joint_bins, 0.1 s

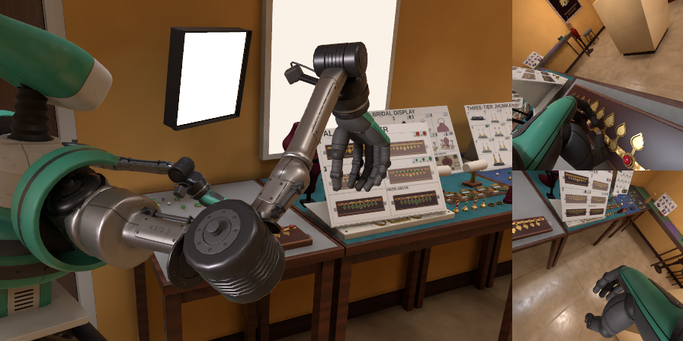R joints 126 85 -79 100 -88 102 -166, 419 -442 338, -19 0 -98, 98 0 -19, 36, tips 15 21 124, 21 72 125, 4 72 125, -12 73 122, -27 75 109. L joints 75 39 -78 104 60 -51 17, 520 2 33, 5 -5 -100, -64 76 -7, 7, tips 18 -30 106, 19 -60 108, 7 -44 63, -10 -43 56, -22 -42 51. Torso joints 221. Base. Camera -219 -862 600, 67 67 -31, 71 -70 2

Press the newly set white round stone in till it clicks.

128 128 128 128 128 128 128 96 128 128 128 128 128 128 128 128 128 128 128 128 128 128 128 128 128 128 128 128 127 128 21 127 127 128 128 128 128 128 128 130 128 128 129 128 128 129 128 128 128 128
